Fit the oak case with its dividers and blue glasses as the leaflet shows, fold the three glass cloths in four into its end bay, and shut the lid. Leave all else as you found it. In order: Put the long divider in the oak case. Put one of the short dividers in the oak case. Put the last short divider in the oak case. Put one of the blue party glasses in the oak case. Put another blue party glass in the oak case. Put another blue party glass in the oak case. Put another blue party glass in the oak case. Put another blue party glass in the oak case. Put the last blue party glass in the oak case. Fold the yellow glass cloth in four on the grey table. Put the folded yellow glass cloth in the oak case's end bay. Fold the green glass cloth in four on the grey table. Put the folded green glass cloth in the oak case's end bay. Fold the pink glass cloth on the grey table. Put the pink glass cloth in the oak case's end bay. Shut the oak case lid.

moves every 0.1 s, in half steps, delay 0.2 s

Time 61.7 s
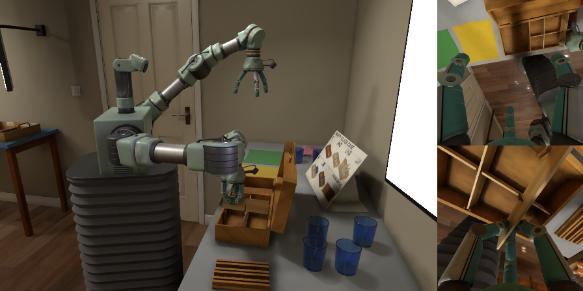C517 R510638512498600501477501403000t500491646i505504645m495504646e497569443 L536542590500600500511500401142t500582647i571459647m429459647e473515602

R498508501
R499508502
R499508502
R498508501
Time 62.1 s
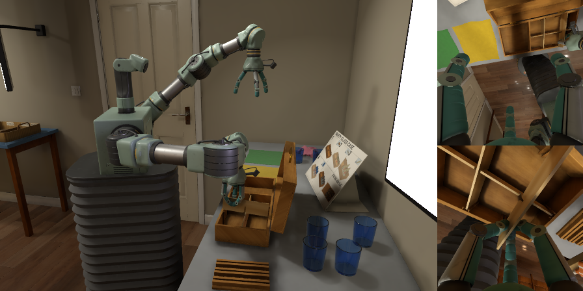C517 R510640512496600501477500403000t500491646i505504645m495504646e498570443 L536542590500600500511500401142t500582647i571459647m429459647e473515602

R498508501
hold
hold
R500498500
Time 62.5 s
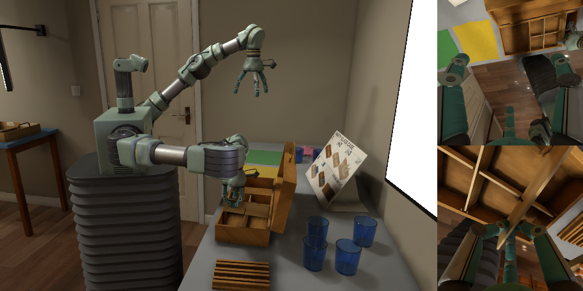C517 R511642512496600501477500403000t500491646i505504645m495504646e498571443 L536542590500600500511500401142t500582647i571459647m429459647e473515602

hold
R500498500
R498500501499500498500
R496502501499500496500
